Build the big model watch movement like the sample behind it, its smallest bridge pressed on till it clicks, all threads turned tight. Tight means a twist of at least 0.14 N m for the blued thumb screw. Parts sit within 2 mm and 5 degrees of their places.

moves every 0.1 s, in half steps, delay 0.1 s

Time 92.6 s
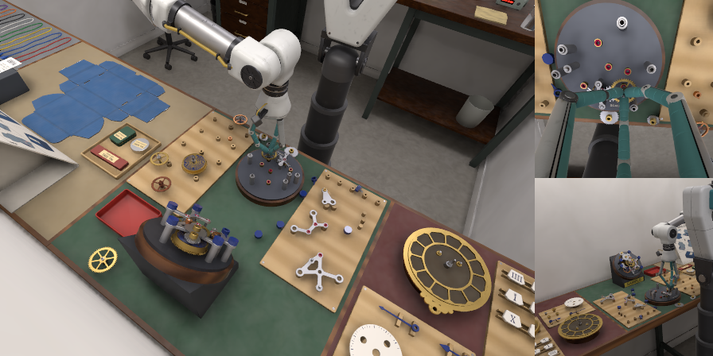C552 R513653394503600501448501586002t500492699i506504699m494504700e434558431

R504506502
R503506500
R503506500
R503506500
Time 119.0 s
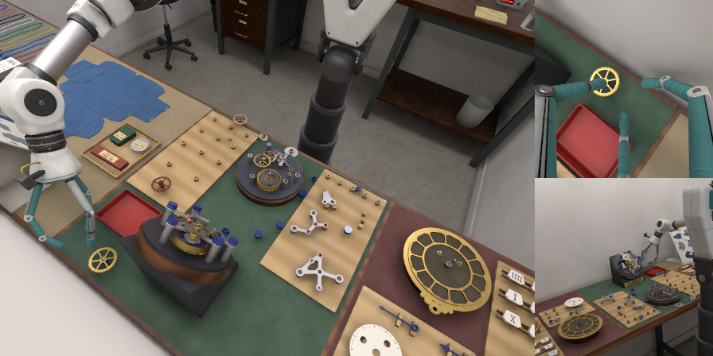C552 R411653322511587451410529532060t500464700i532518700m468518699e433568439

R505496504491422547500
R505496504492432542500
R504496505492442536500
R504496502495460524500
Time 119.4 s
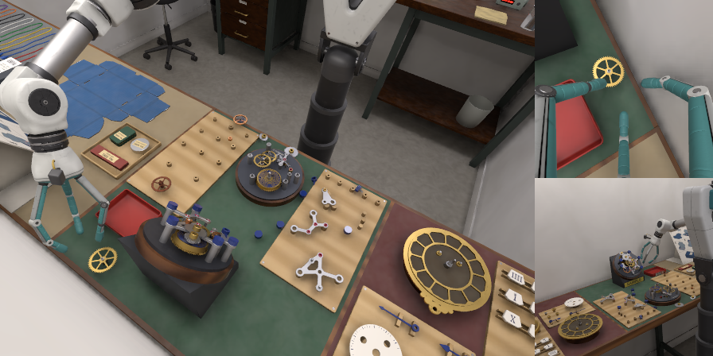C552 R411653322509587451401504488060t500464700i532518700m468518699e433567440

hold
R503496500499490506500
hold
hold
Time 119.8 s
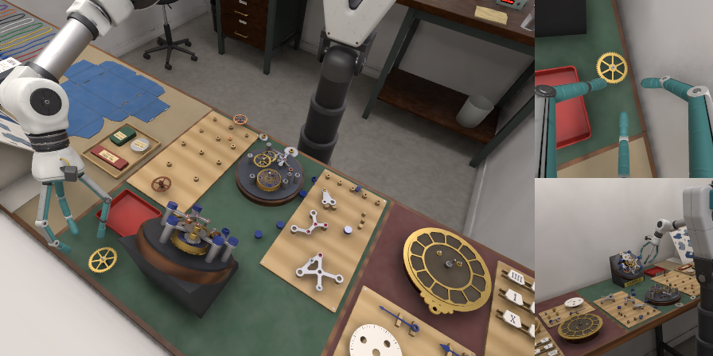C552 R411653323509587451404494471060t500464700i532518700m468518699e433567441

hold
R504496502501516492500
R504496502504532482500
R503496500505548471500
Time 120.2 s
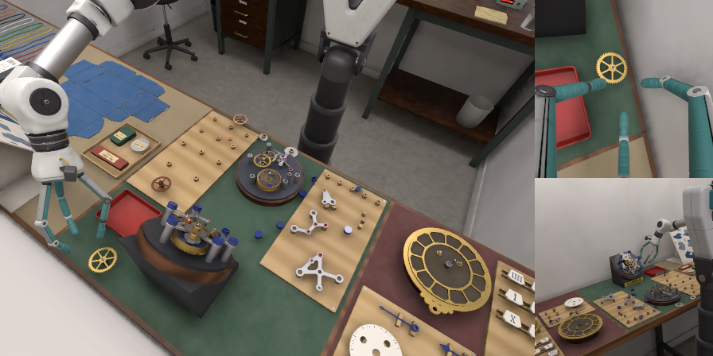C552 R411653322509587451404495474060t500464700i532518700m468518699e433567441

R502494499508560464500
R503496498508572458500
R503496498509582453500
R503496498511588449500
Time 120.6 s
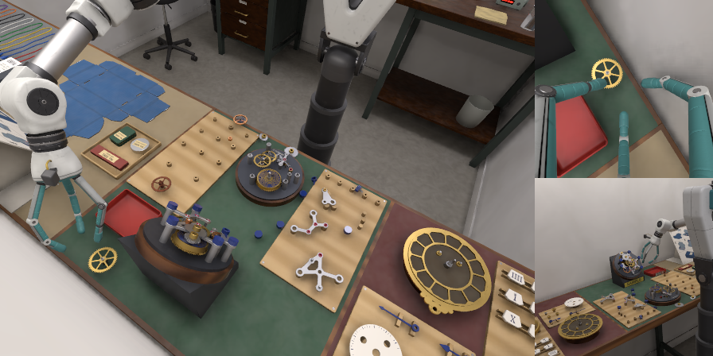C552 R411653322510587451401515507060t500464700i532518700m468518699e433567440

R503496498511592446500
R503496498513592445500
R503496498513594445500
R503496498514592446500
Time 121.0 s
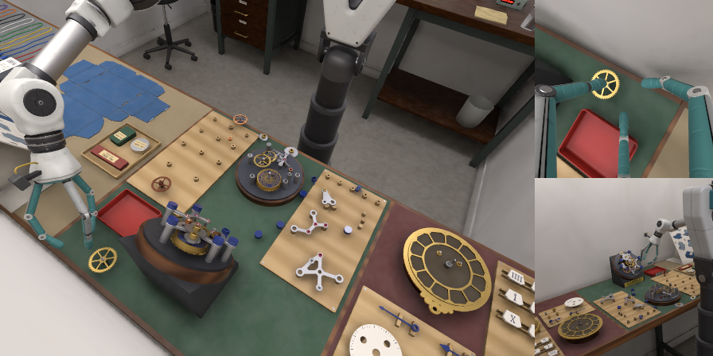C552 R411653322511587451424539552060t500464700i532518700m468518699e433567439

R502496499514590446500
R504496499512586450500
R504496499513578455500
R503496500511568461500
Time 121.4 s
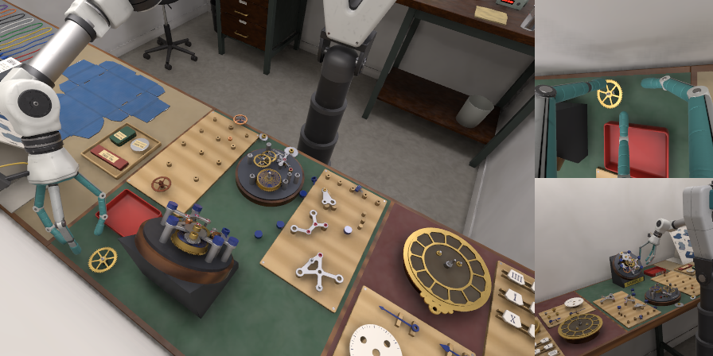C552 R411653321513587452471550582060t500464700i532518700m468518699e434567437

R502496499510558467500
R503498500506540478500
hold
hold
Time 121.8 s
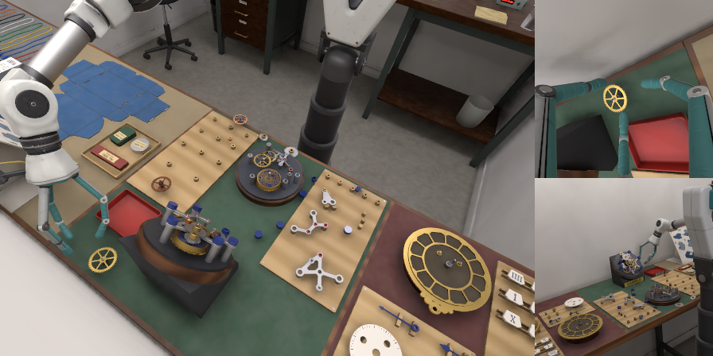C552 R411653321513587452504548588060t500464700i532518700m468518699e434567436

R504496502
hold
R503496500500500500500
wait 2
R504496502497484510500
R505494504495468519500
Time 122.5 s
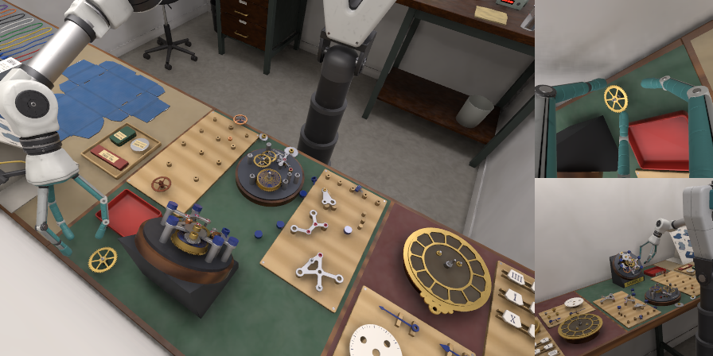C552 R411653321513587452507548588060t500464700i532518700m468518699e434567436

R506494505492450532500
R506494505490436540500
R506496505488424547500
R507496502487414553500
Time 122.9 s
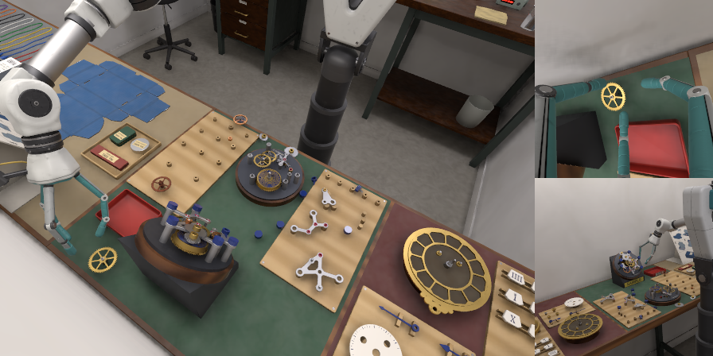C552 R411653321512587452481550585060t500464700i532518700m468518699e434567438

R507496502488408557500
R507496502488406560500
R508496504488404560500
R508496504488404560500
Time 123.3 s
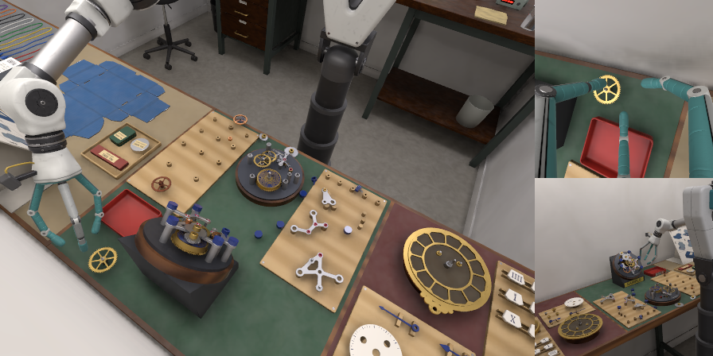C552 R411652321510587451432542561060t500464700i532518700m468518699e433567439

R506496505491404560500e496498505
R506496505491406560500e496496505
R505496504493410556500
R507496502492418552500
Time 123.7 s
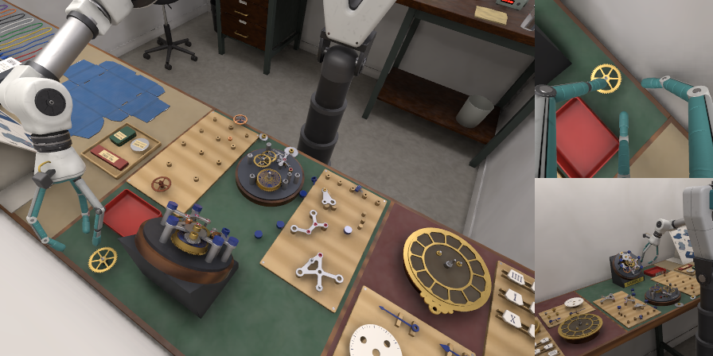C552 R412652322507587451402516515060t500464700i532518700m468518699e432566441

R507496502494428545500
R507498502495440539500
R507496502497458525500
hold
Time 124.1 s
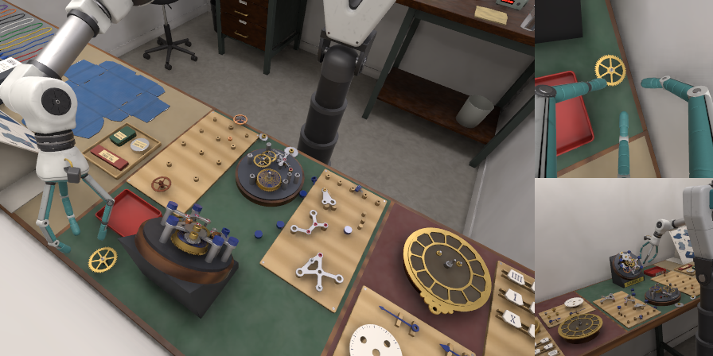C552 R412652322505586450404490474060t500464700i532518700m468518699e432566442

R504496502499490506500
hold
hold
hold
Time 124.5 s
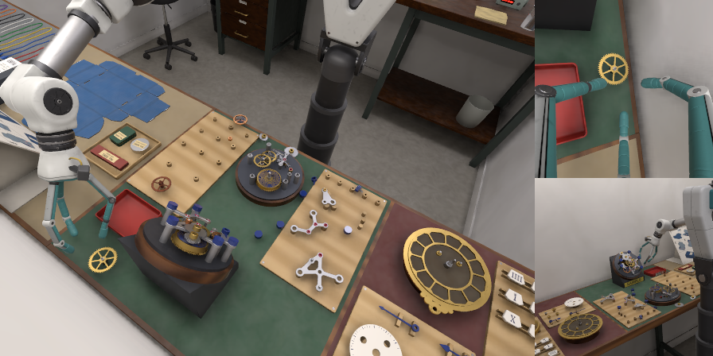C552 R412652322505586450408484464060t500464700i532518700m468518699e432566442

R502504499502504496500
R499512496503508490500
R498520491502512486500
R498524491501512484500
R500522490501510489500
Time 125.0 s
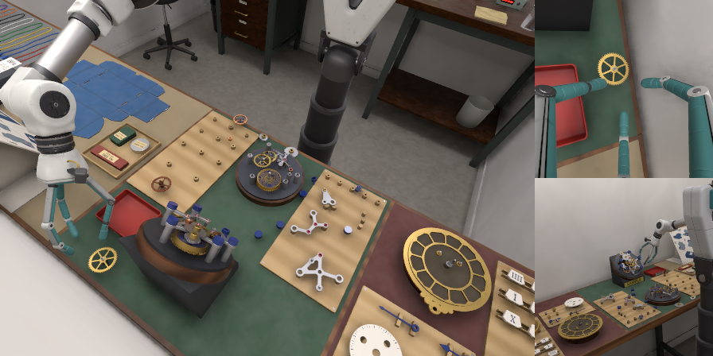C552 R412654321507587451406488467060t500464700i532518700m468518699e433567440

R503520490
R504516492
R505512494
R505510496
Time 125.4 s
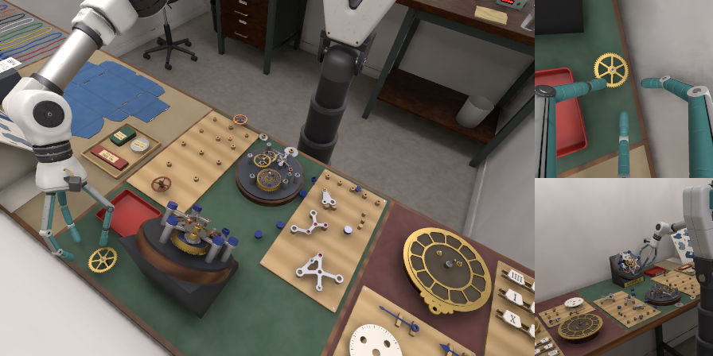C552 R412658320509587451405494471060t500464700i532518700m468518699e436570437

R504510499
R504512502
R502512506
R501512512
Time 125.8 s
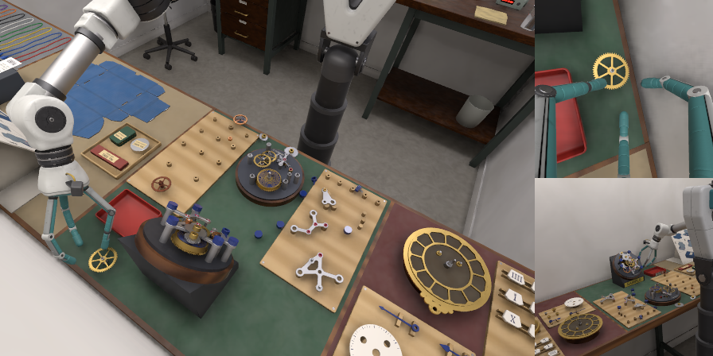C552 R412660319509587451405494471060t500464700i532518700m468518699e437572435

R501510517
R498504527
R497496532
R497482535
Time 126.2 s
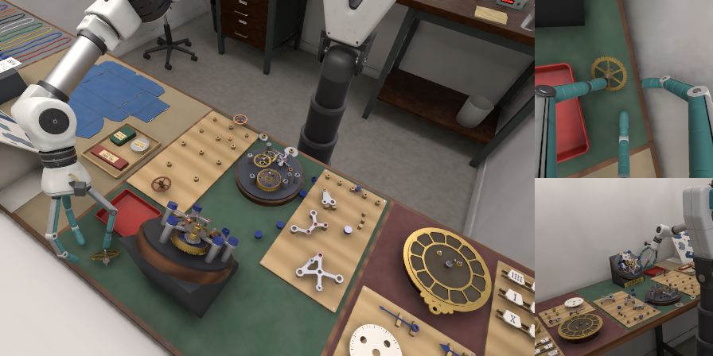C552 R411663321509587451405493471060t500463700i532518700m468518699e436573437

R499474531
R500474523
hold
hold
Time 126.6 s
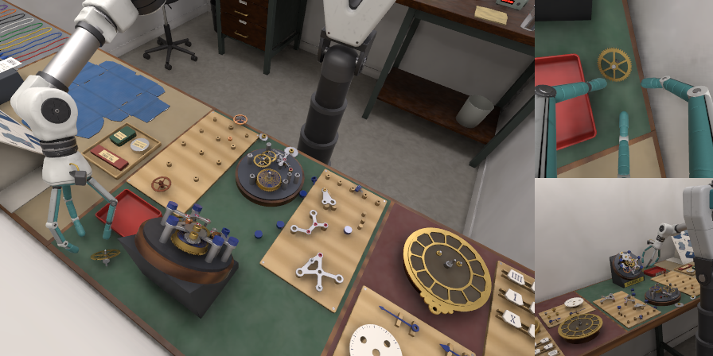C552 R410660326509587451405493471060t500463700i532518700m468518699e433571443

hold
hold
hold
hold
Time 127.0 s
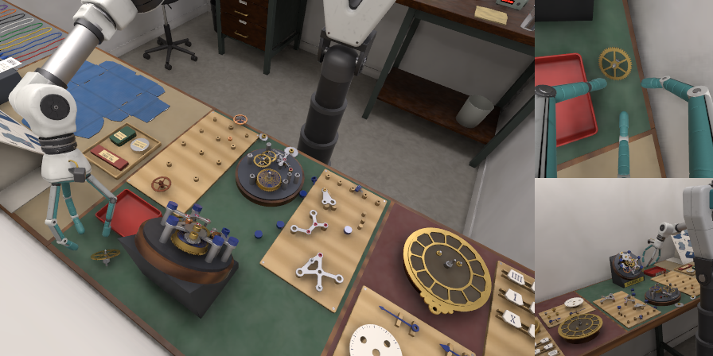C552 R410659327509587451405493471060t500463700i532518700m468518699e433570443

hold
R511492504494502499500t500506500i495497500m504497500
R519486508488502497500t500511500i490494500m509495500
R533490510478504494500t500512500i489494500m510494500
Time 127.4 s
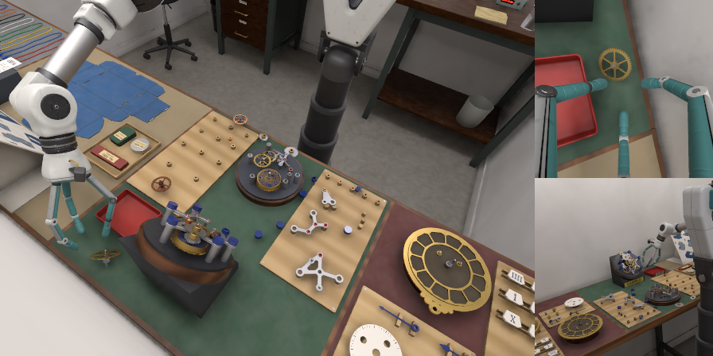C552 R411659326509586450404493471055t500467700i529517700m470517699e433570444

R542494508470504490500t500512500i489494500m510494500
R546502505467504490500t500512500i489494500m510494500
R542504503467506490500t500505500i495497500m510495500
R531502501477504493500t500505500i495497500m504498500
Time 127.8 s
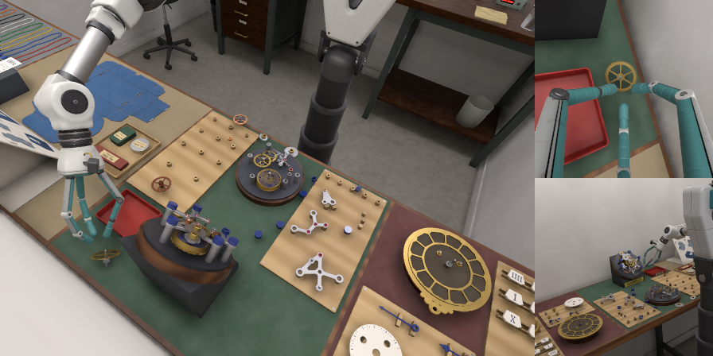C552 R417658327512577438404494474023t500483700i515509700m483509699e432574453

R518500501m503498500
Rt500505499i494496498m503498499
R506498501497500500500t500501500i499499500m501499500
Rm501500500
